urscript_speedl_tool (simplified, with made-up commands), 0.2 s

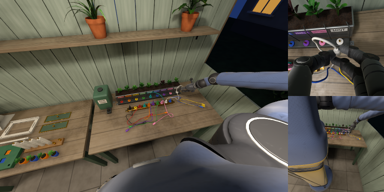R 424 745 745, -25 82 52, 97 19 17, 0, tips 0 -12 175, 15 17 179, -15 -2 173. Base. Camera 1736, 0 75 66, 100 1 0

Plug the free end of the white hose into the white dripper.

speedl(in_tool([0.093, 0.013, 0.203, -0.01, 0.16, -0.08]), a=5)
rq_move(255)
set_thumb([0.000, 0.000, 0.000])
set_index([0.000, 0.000, 0.000])
set_middle([0.000, 0.000, 0.000])
set_base([0.000, 0.000, 0.00])
